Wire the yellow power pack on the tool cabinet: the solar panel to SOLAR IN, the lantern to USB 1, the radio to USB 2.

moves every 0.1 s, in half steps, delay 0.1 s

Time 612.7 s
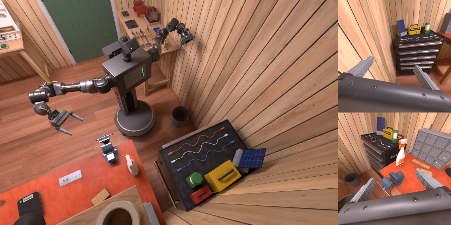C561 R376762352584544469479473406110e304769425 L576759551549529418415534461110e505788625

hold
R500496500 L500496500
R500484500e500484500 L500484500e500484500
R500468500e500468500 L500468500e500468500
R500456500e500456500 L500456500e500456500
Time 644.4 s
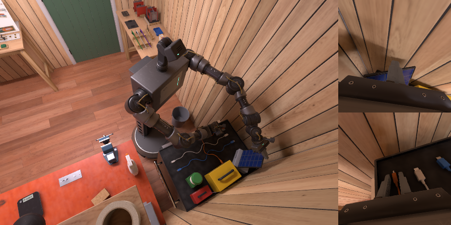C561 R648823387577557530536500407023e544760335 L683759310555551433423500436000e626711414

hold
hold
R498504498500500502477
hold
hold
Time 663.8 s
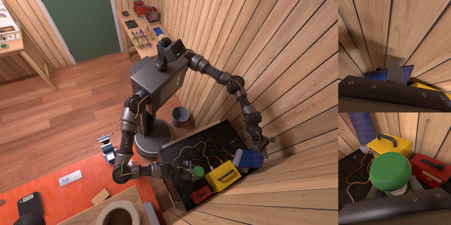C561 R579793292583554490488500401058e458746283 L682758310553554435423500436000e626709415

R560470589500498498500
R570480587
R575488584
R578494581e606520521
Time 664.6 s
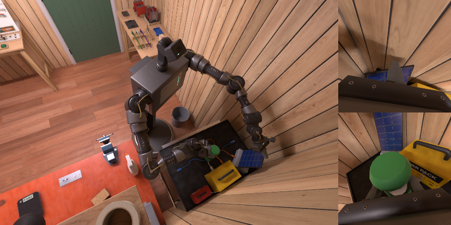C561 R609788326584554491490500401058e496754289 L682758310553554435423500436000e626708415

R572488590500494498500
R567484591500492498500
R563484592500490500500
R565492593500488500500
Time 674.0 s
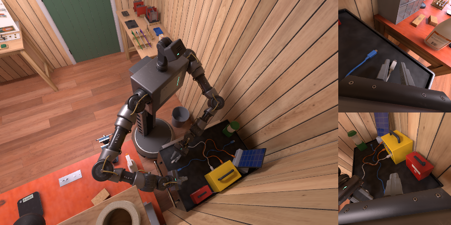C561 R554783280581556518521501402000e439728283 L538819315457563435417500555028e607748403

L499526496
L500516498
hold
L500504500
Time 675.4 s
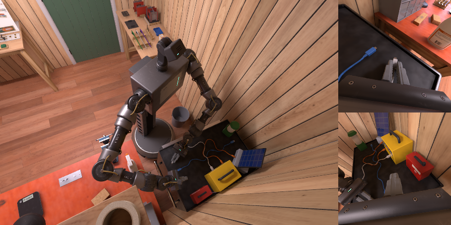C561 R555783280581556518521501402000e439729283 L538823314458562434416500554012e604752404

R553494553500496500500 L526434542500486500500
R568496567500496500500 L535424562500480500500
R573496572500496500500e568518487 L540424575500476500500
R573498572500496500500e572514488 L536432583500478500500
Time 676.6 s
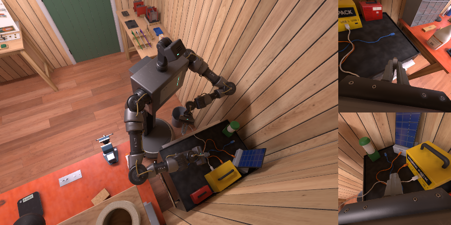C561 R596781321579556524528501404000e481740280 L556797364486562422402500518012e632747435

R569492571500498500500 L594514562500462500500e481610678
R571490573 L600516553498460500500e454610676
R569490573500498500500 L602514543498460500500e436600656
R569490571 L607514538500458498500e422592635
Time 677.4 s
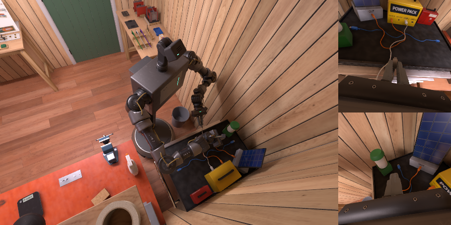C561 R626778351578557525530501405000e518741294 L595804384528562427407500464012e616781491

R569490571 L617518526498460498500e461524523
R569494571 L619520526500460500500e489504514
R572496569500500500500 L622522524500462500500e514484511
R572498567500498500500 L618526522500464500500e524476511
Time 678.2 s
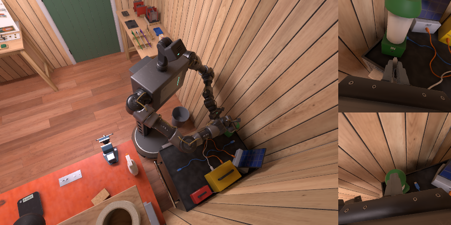C561 R655777379578557527532500405000e547738322 L641814393558562447432500426012e612781500

R515512509 L517514495
L503504496
hold
hold
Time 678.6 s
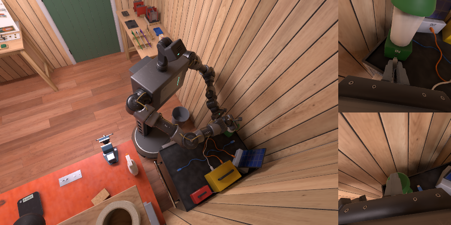C561 R658779381578557526532500405000e551739328 L644816392556562446431500428012e614780500

hold
R500508500500498500500
R500514498
R501518496
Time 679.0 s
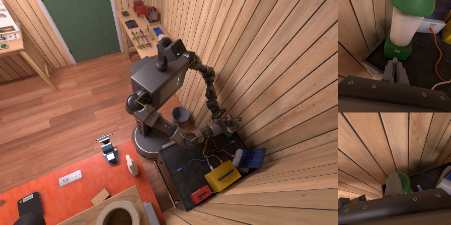C561 R658780381578557527533500405000e550739328 L644816392556562445430500428012e614780500

R501516496
R498516498
R498514500
R498520500
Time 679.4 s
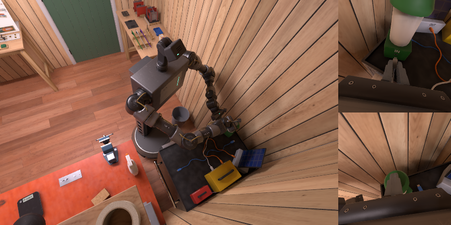C561 R658783380578556527533500405000e550741328 L644816392556562446430500428012e614780500

R500526498
R501534496
R501540496
R501546496
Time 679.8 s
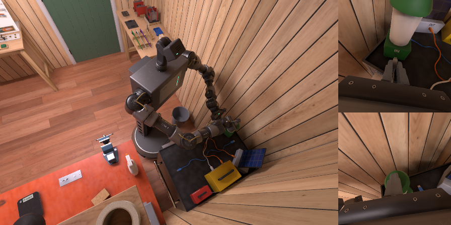C561 R658783381580554528533500405000e550742328 L643816392557562445430500428012e614780500

R501552496
hold
hold
hold
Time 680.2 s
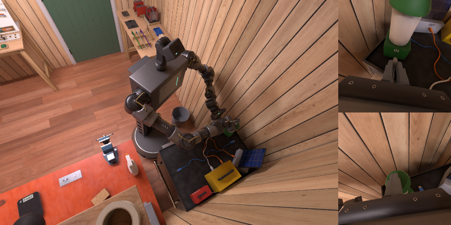C561 R657783381581552528533500405000e549743328 L643815393557562445430500428012e613780500

hold
R502554492
L511504498
L513506496
L515508495
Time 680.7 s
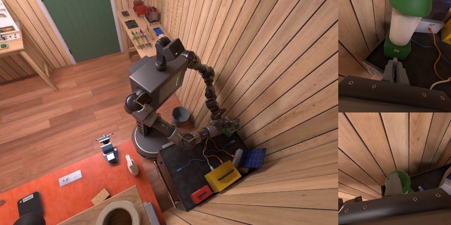C561 R657783381581552528533500405000e549743328 L643815393557562445431500428012e614780500

hold
L509506496
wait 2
L509506496
L514508493500504502500
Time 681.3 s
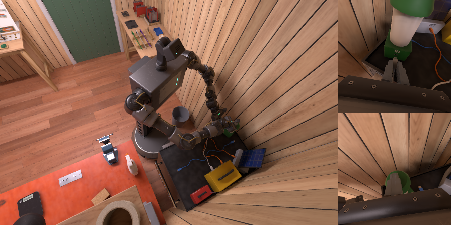C561 R657783381581552528533500405000e549743328 L644816392557562445430500428012e614780500

L517510487
L519508487
L517506487502502500500
L519504487
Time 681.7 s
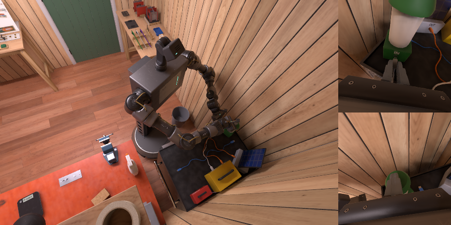C561 R658783381581552528533500405000e549743328 L645817391555562444429500429012e614780499

L521506486
L524506482
L527506479
hold
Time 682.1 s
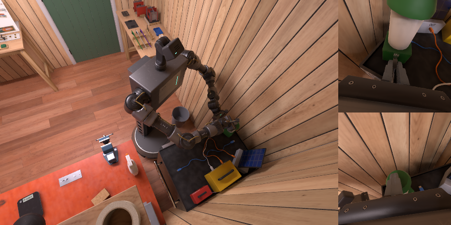C561 R657783382581552528533500405000e549744328 L647816390555562445429501430012e615780497

L519506485
L512506492
L506506499
hold
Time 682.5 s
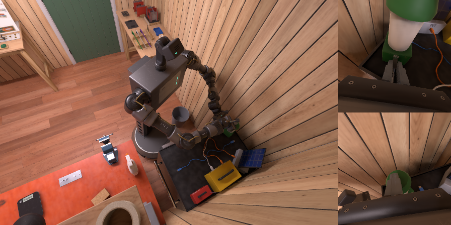C561 R657783381581552528533500405000e549743328 L647816389555563445429501430012e615780496

hold
hold
hold
L506504499
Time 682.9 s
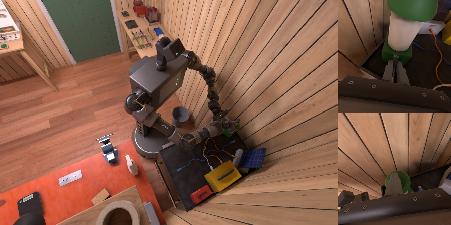C561 R658783381581552528533500405000e549743328 L647816389555562444429500430012e615780497

L506504499500500502512
hold
hold
hold
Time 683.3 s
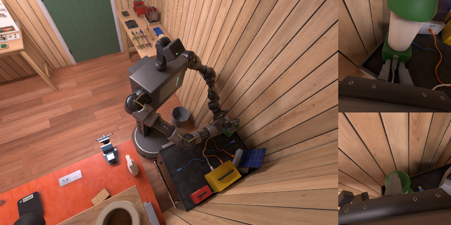C561 R658783381581552528533500405000e549743328 L647816389555562444429500430024e615779497

R502542492 L506504499
R502520492 L506498499
R491498486496502511500 L504490503
R470478476496504507500 L499482506500500500500
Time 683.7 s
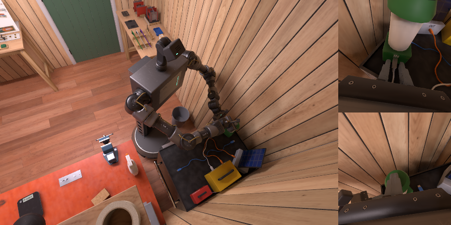C561 R657783380579554527533500405000e549742327 L647816390555562444429500430024e615779498

R452474454500504502500 L491474506
R445496428500504498500 L485464503498496498500
R462532415501506496533 L484460497496494497500
R493566421501508496500 L491460486496494497500
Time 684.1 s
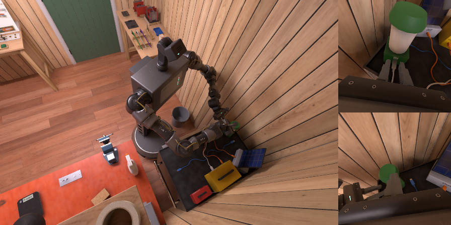C561 R648781369580555524529500404000e543741317 L645809391556561445430500429024e616778499

R524588440500512498500 L501460484496494497500
R548596465500518498500 L504464489496494497500
R555596482501518496500 L503466496496494497500
R548594493501516496500 L499468504496496497500
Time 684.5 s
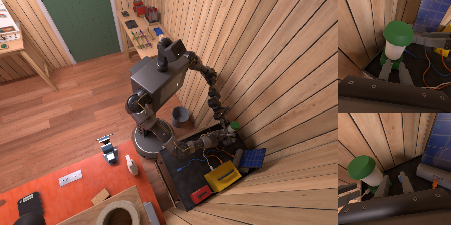C561 R654799358583554517520500402033e539750317 L645801388560559446433499426024e617778495

R536580495501512496500 L498474508496496497500e498502502
R523562498 L499480506e497502504
R513540498498504498500 L499488504e498502502
Le500500502
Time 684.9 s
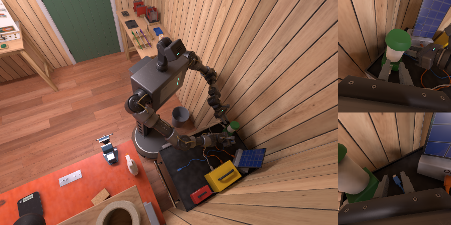C561 R661814357585552512514500401033e544758331 L645796389562557446435499424024e617779495

hold
hold
hold
hold
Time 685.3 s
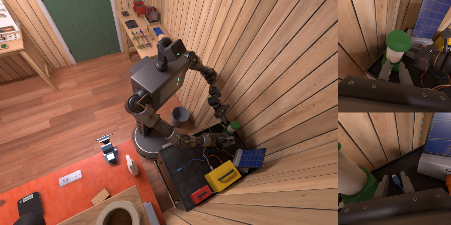C561 R661815357585551511513500401033e544759333 L645796389562557446435499424024e617779495

hold
L498500500
L496498501
L494496501
L494498501
hold
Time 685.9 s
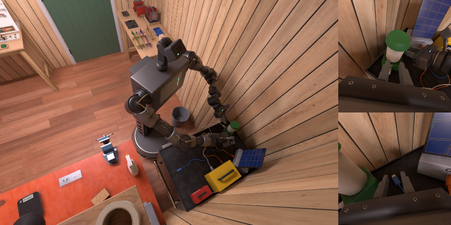C561 R661815357585551511513500401033e544759333 L644796390562557446435499424024e617779495

L500500500
hold
hold
R502510502500498502500
R505522503
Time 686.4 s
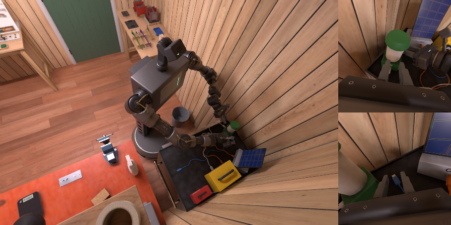C561 R661815357585551511513500401033e544759333 L644796390562557446435499424024e617779495

R509532504502496502500
R511538504
R508530502
R502518500
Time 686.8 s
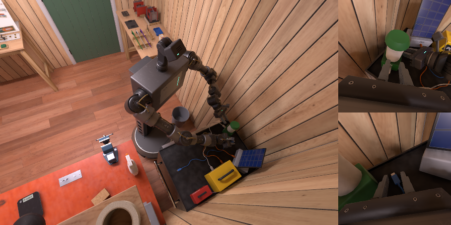C561 R663821357584553513515501401033e547760341 L644796390562557446435499424024e617779495

hold
hold
R498506498
R498506498500500502467
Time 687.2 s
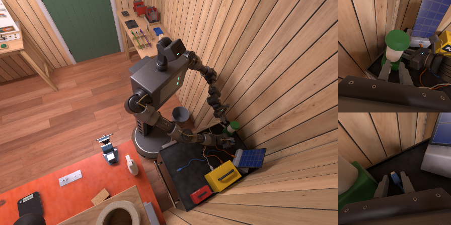C561 R664823358584552513515500401033e548760344 L644795390562557446435499424024e617779495

hold
hold
hold
hold
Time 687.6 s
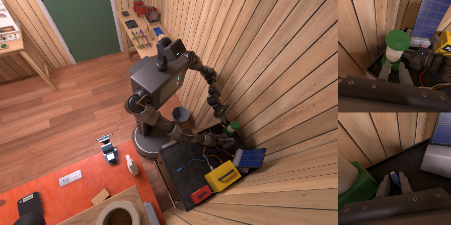C561 R664823358584552513515500401018e548760344 L644795390562557446435499424024e617779495

hold
hold
R498488500500504502500
R494462499500508502500
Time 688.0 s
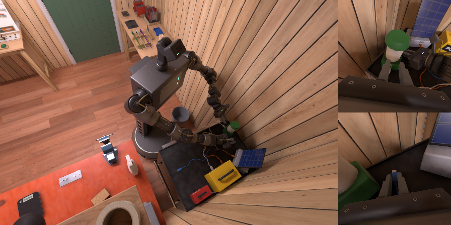C561 R664823357584552513515500401016e548760344 L644795390562557446435499424024e617779495

R486432489500518500500
R469416480500530498500
R456416467500536498500
R444434454500538500500
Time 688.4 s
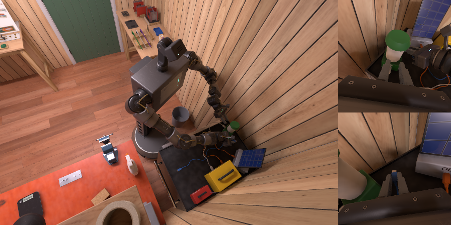C561 R661812355585553502502500400016e544758331 L644796390562557446435499424024e617779495

R437462438500538500500
R429486425500538500500
R423504417500538500500
R415512416500538500500
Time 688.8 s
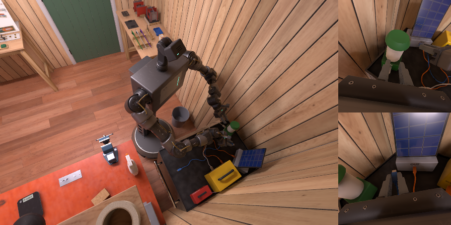C561 R648802344582553479476500403016e535759319 L644796390562557446435499424024e617779495

R408516420500538500500
R405518424500538500500
R404520428500538500500
R403520434500538502500
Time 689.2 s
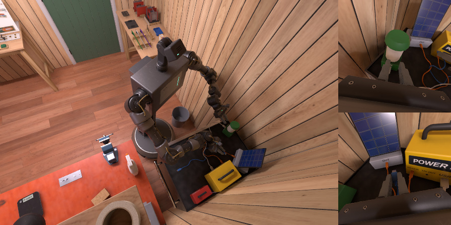C561 R629804327574553458451501413016e523762310 L644796390562557446435499424024e617779495

R401522435500540502500
R399524435500540502500
R407526434498538500500
R421532435498538500500
